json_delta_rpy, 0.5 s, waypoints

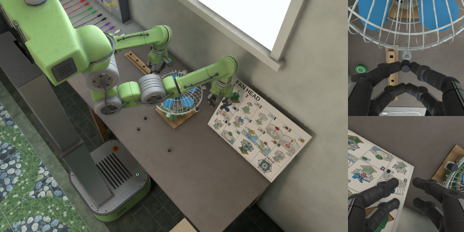R 508 -395 218, 0 1 -100, -52 85 0, 20, tips 19 -18 146, 18 18 147, -18 19 147, -18 -18 147. L 428 -39 211, -2 19 -98, -100 -2 1, 9, tips 18 12 146, 18 -14 146, -18 -5 143, -18 6 143. Base. Camera -165 -854 1350, 35 40 -84, 75 -66 0

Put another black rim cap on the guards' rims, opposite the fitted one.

{"right": {"position": {"x": -0.3, "y": 0.2, "z": 0.3}, "thumb": {"thumb_x": 0.0, "thumb_y": 0.5, "thumb_z": 0.0}, "index": {"index_x": 0.0, "index_y": 0.3, "index_z": 0.1}, "middle": {"middle_x": 0.0, "middle_y": -0.7, "middle_z": -0.6}, "ring": {"ring_x": 0.0, "ring_y": 0.3, "ring_z": -0.8}}, "left": {"position": {"x": -0.5, "y": 0.4, "z": -2.6}, "rotation": {"roll": 0.0, "pitch": 0.1, "yaw": 0.0}, "grip": 0.00, "thumb": {"thumb_x": 0.0, "thumb_y": -13.4, "thumb_z": -5.9}, "index": {"index_x": 0.0, "index_y": 19.2, "index_z": -8.1}, "middle": {"middle_x": 0.0, "middle_y": 10.1, "middle_z": -5.3}, "ring": {"ring_x": 0.0, "ring_y": -10.7, "ring_z": -4.9}}, "base": {"forward": -0.1, "left": 0.0, "turn_left": 0.0}}
